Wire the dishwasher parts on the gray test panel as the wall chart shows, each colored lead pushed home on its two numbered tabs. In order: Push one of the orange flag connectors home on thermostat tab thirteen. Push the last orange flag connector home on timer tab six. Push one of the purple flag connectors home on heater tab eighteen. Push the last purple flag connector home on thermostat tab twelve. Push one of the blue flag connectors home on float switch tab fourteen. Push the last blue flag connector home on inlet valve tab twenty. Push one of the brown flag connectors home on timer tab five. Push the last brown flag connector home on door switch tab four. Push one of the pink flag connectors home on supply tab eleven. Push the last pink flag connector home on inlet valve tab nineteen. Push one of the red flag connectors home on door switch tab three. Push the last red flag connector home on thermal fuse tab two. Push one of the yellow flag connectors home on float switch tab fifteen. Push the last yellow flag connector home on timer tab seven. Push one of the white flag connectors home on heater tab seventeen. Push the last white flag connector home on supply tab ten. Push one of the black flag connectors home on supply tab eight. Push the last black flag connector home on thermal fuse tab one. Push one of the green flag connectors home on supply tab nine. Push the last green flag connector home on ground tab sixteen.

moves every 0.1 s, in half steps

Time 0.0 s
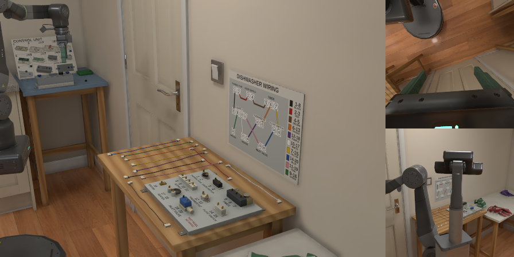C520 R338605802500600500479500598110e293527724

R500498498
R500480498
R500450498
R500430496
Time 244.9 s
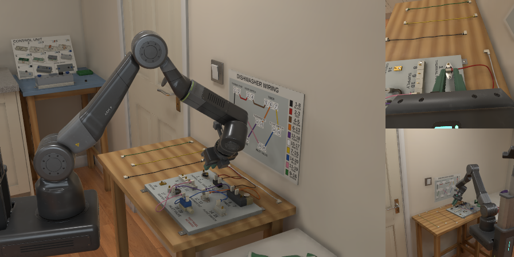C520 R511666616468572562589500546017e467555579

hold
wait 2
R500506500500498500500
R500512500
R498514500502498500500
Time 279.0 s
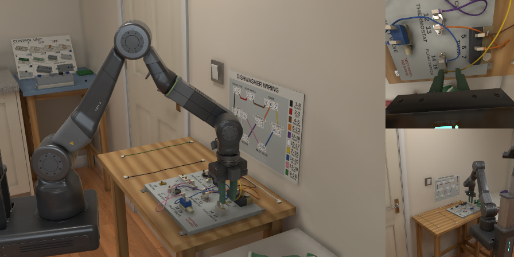C520 R524668556500600500588500547026e457546568

R498522500
hold
hold
R496496500
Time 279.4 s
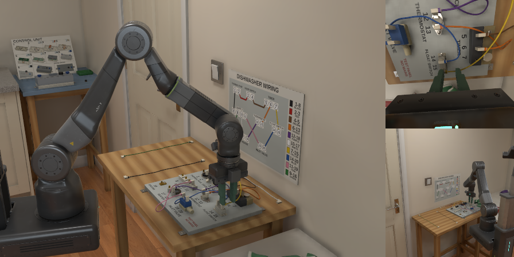C520 R524669556499600500588501547025e458547569

R497476506
R491458531498506496500
R483450560493510495500
R476456588490514495500
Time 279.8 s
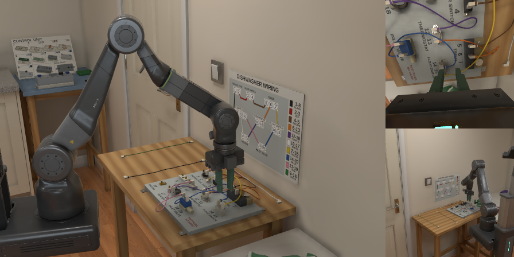C520 R522662562501600498590500544026e452543572

R473466607488518495500
R470476615486520495500
R470480615486520495500
R470482615488520495500
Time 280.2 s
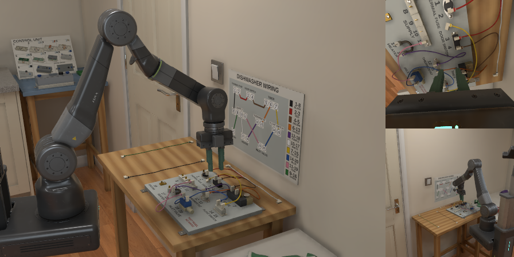C520 R516656587504599487595500530026e444539584

R472482609488520495500
R476482594490516497500
R481486578492512499500
R486496551494510499500
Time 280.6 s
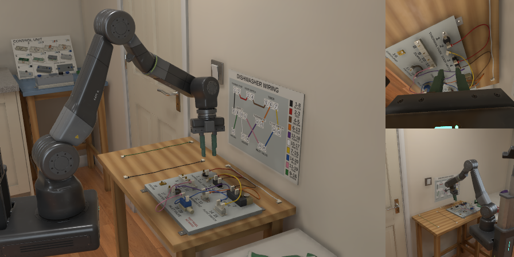C520 R511652609504597477598500518026e440540595

R491506529
R495506512500502500500
hold
hold
hold
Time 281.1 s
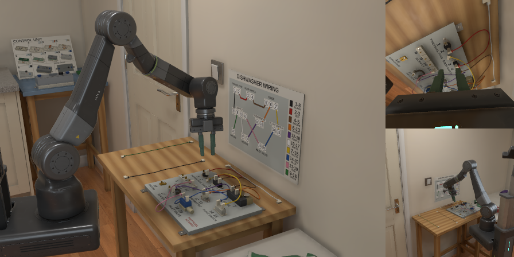C520 R510654612504597476599500516026e440541598

hold
hold
hold
R498498496
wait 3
R481492510504500500500
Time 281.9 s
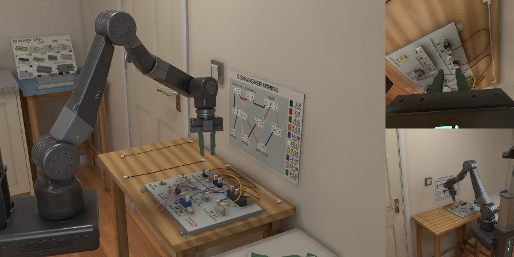C520 R510654612504597476599500516026e440541598

R462482521508498501500
R441470533512496503500
R425464543516496503500
R412458552518494502500
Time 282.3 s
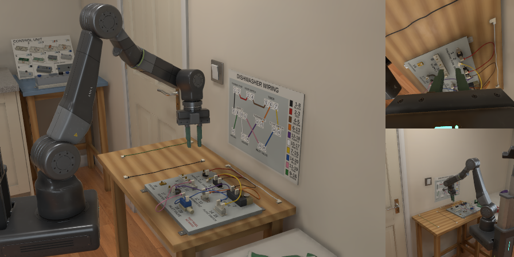C520 R496647620503599486598499518026e430536595

R403458559518490504500
R397462561518484504500
R393470564514480505500
R391478566510474505500
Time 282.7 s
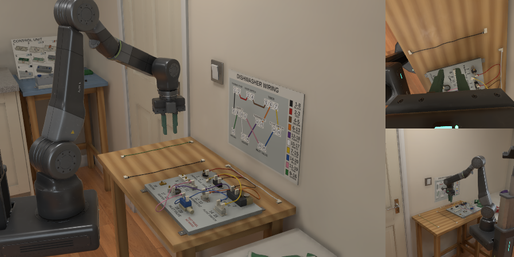C520 R474640634502600498595499531026e414530589

R391488566506468503500
R389494566502466502500
R389498566500466502500
R391500566500470502500
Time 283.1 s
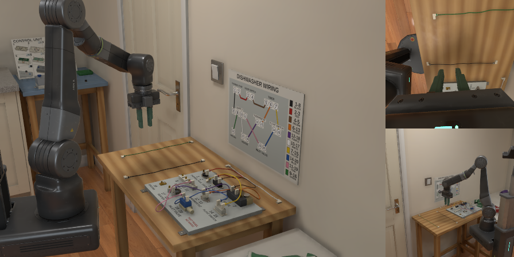C520 R450639648501600499585500553026e405528587

R391500566502476502500
R391498566502484502500
R395498564500488502500
R407500556500492502500
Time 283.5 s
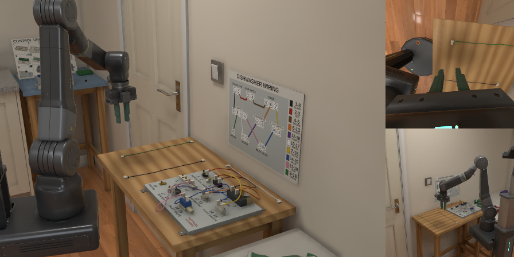C520 R427638662501600499578500563026e399528591

R424500547502494502500
R445500533
R464500523
R481500512
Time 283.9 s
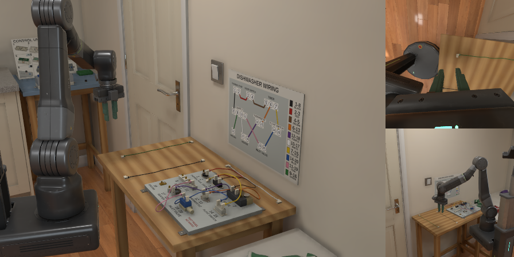C520 R416639669500600500576499565026e395529594

hold
hold
R502500498
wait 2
R502500498
R502500498500498500500
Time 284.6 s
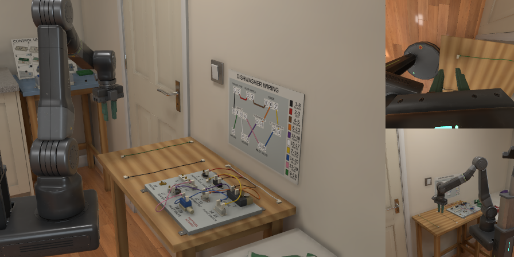C520 R416639669500600500576500564026e395529595

hold
R502498498500500500500
hold
hold
R519502486500500500487
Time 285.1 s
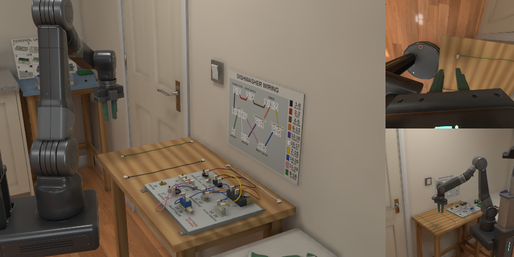C520 R417639669500600500576500565026e395529595

R540506474500502500500
R561508462
R576510453500504500500
R593514442500504500500
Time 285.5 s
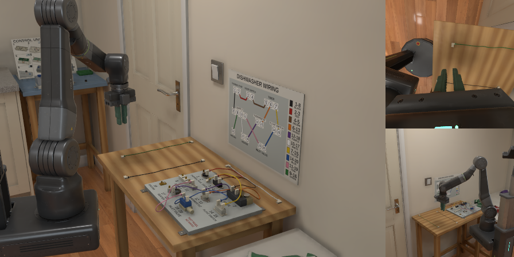C520 R431641660500600500578500563013e399529592

R603516437500506500500
R609514434500506498500
R608514432500506498500
R608516432500506498500
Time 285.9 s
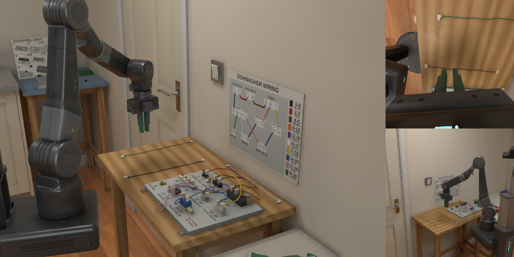C520 R454645647499600501580500560013e406529591

R608516432498506498500
R608516432498506498500
R609516434500506498500
R609516434500506498500
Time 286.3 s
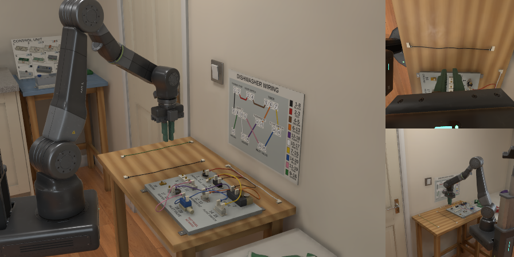C520 R478648632500600501583500556013e417531592

R609516434500506498500
R609516434500506498500
R608516432
R608516432498504498500
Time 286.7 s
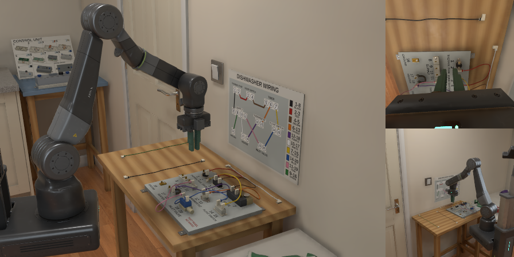C520 R502652618500600501585500553013e431536592

R609514434498506498500
R607514436500506500500
R601516439500506500500
R584526446
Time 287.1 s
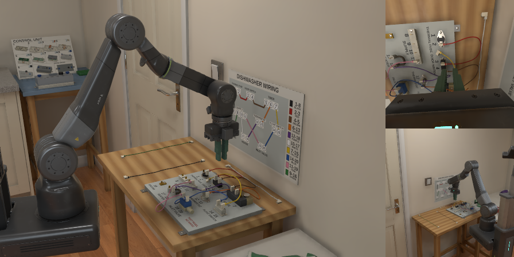C520 R522655606499600501587501549013e448543590

R559534461500502498500
R530538481
R510534495
R500518500
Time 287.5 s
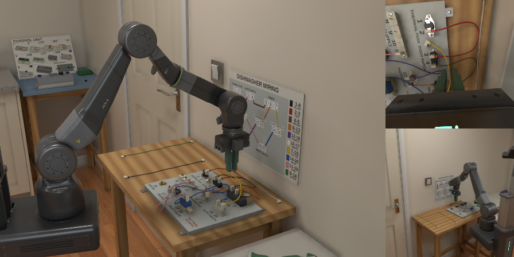C520 R530664601499600501588500548013e457549590

hold
hold
R498500500
hold
hold
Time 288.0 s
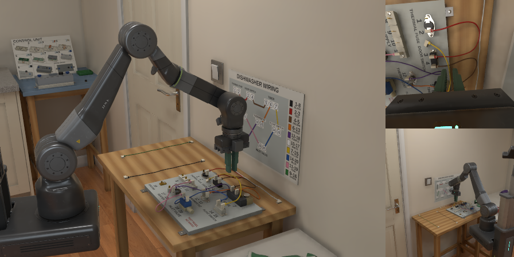C520 R530664601500600500588500548013e457549590

R496498500
hold
R496498500
hold
hold
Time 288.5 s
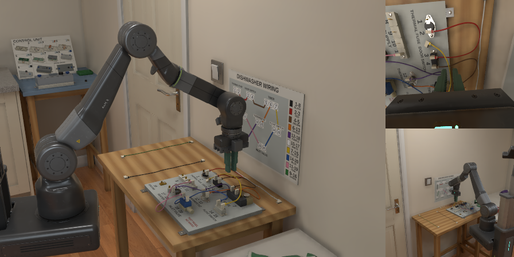C520 R530664601500600500588500548013e457549590

hold
R498510498
R498520498
R498524500
R498518500
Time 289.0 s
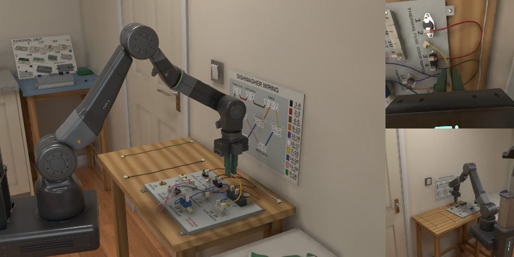C520 R530667601500600500588500548013e458551591

hold
R500500498
R500498498500500498497
hold
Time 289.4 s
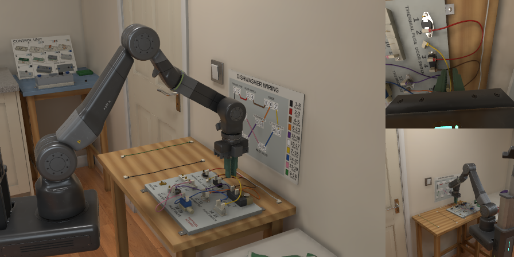C520 R530669601500600500588500548013e459551591

hold
R498500500500500500497
hold
R498498500500500500497
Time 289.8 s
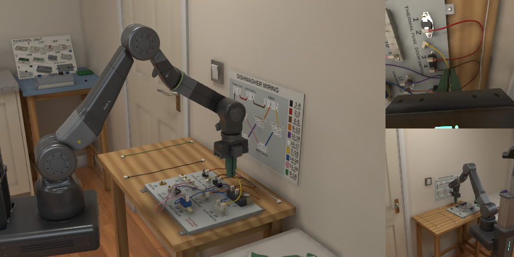C520 R530669601500600500588500548004e459551591

hold
hold
hold
hold
R498488498500500500506
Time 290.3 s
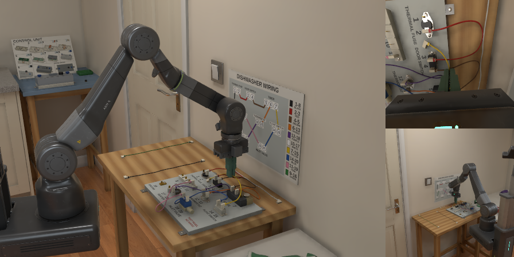C520 R530669601500600500588500548001e459551591

R498472498
R498454498
R498440498500498500500
R493424489500484500500
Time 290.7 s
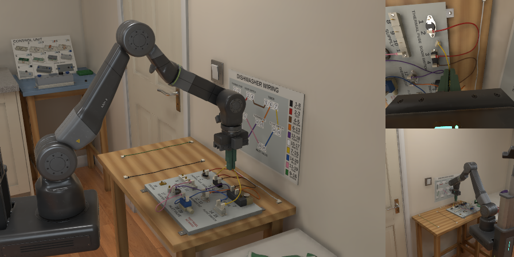C520 R530660601500600500587499549002e455547589

R488418479500466500500
R483442467500450500500
R480474460498438502500
R478492458498434502500
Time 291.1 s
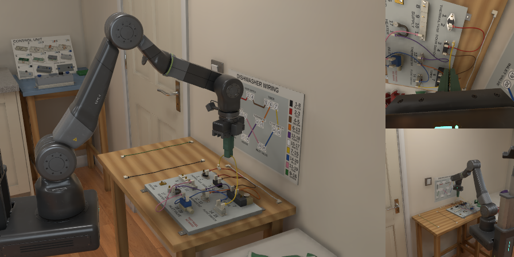C520 R527648595500600500565500576002e448542584

R478498458500434500500
R478498458500432500500
R478498456500432500500
R478500458500434500500
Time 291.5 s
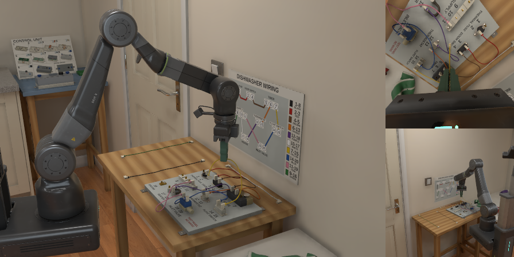C520 R522648586500600500519500598002e444539580

R478498458500434500500
R478498458498432500500
R478500458498432500500
R478500460500434500500
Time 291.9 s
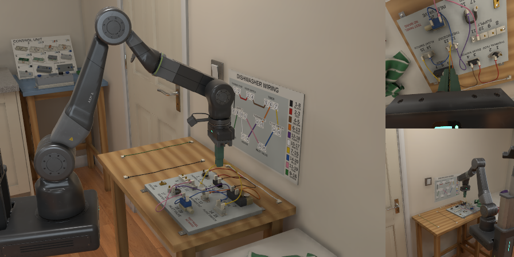C520 R518648576500600500469500595002e442537576

R478498458500434500500
R478498458500434500500
R476498458500434500500
R478498460500434498500
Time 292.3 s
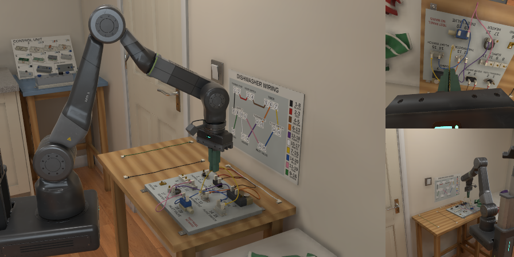C520 R514648567500600500427499569002e439535572

R478498460498434498500
R478500460498434500500
R479506464500436500500
R478532480500442500500
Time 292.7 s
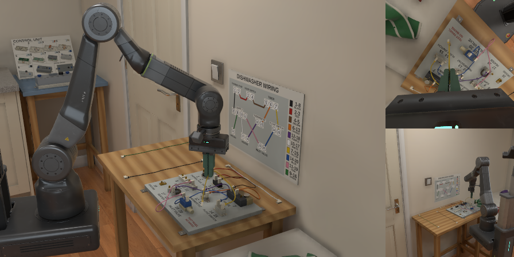C520 R510648560500600500405500532002e436534569

R482558500498450500500
R488574521498470500500
R493576535500488500500
R497564534
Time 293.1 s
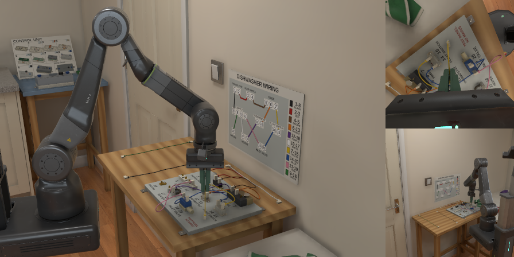C520 R507661561500600500400500502002e444538571

R498550526
R496536518
R495526514
R497512508
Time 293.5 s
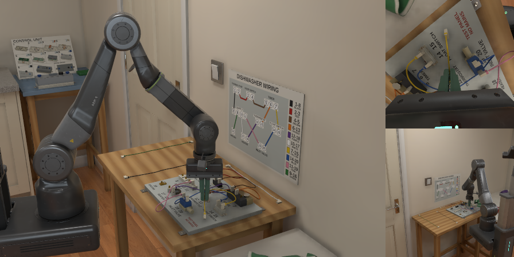C520 R507672567500600500400500502002e449541574

hold
hold
hold
R500500500
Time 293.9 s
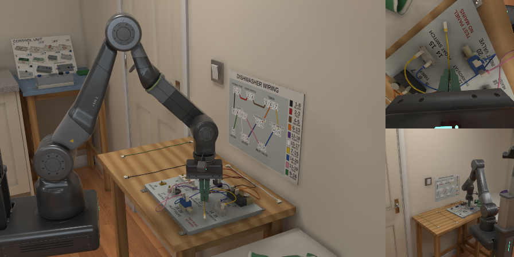C520 R507673567500600500400500502002e450541574

hold
hold
R498498500500500500534
hold
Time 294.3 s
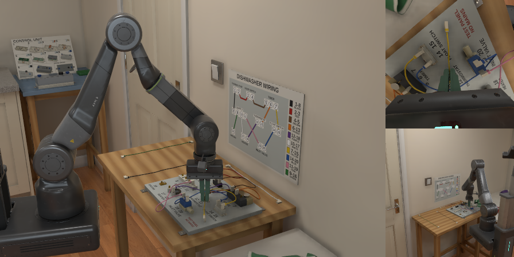C520 R507673567500600500400500502002e450541574

hold
hold
hold
hold
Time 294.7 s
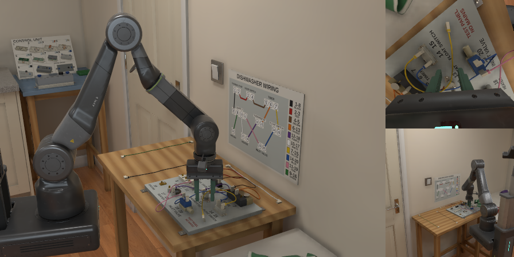C520 R507673567500600500400500502036e450541574

hold
hold
R498496500
R498486500
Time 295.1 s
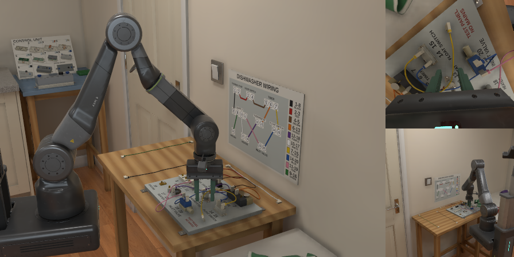C520 R507673567500600500400500502036e450541574

R498470500
R496452500
R496438500
R498436500
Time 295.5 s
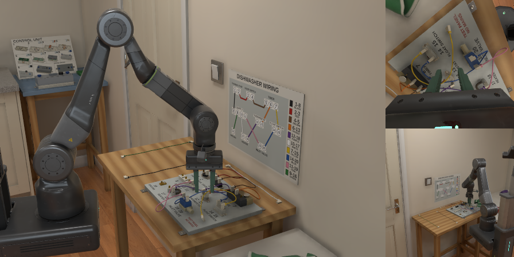C520 R507663567500600500400500502036e443537573

R498442500
R498464498
R498486498
hold
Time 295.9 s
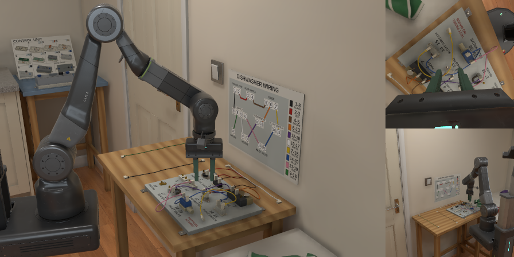C520 R507655567500600500400500502036e438535572

hold
hold
hold
hold
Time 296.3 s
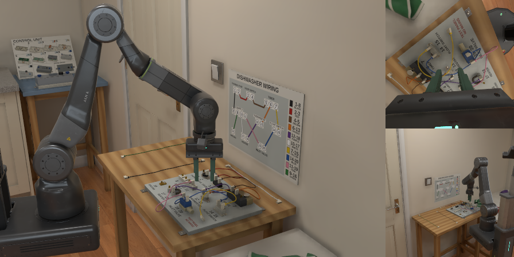C520 R507655567500600500400500502036e438535572

hold
hold
hold
hold
